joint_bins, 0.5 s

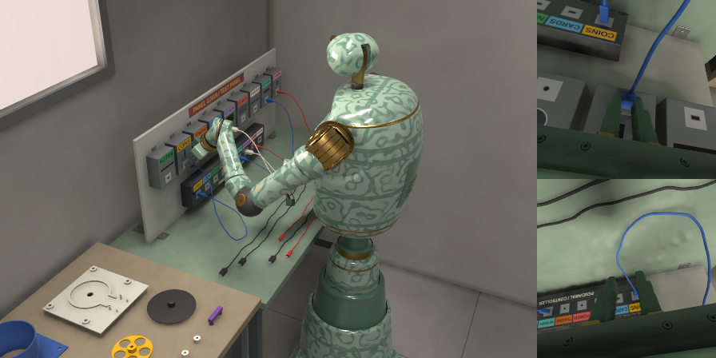R joints 22 -1 -69 104 19 -119 106, 368 53 126, 65 -2 -76, 2 100 -1, 26. L joints 45 12 -37 97 46 -109 72, 595 114 259, 65 -1 -76, 3 100 0, 15. Torso joints 422. Base. Camera -438 1663 1290, 36 -78 -51, -90 -43 0

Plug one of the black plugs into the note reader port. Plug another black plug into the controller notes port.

126 129 130 130 127 126 129 60 127 127 130 133 132 120 131 60 128 128 128 128
